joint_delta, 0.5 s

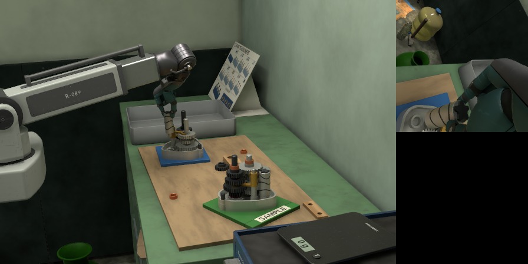R joints -14 98 91 37 -102 -108, 553 234 179, 16 7 -98, -58 81 -3, 6, tips 16 28 122, 16 67 123, 7 33 70, -8 29 64, -17 31 56. Torso joints 680. Base. Camera 305 -1556 695, 18 93 -31, 98 -20 -4

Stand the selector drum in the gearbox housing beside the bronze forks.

R504474500515519500494t501516495i502483496m500499501r500500499l501500501 B500500500
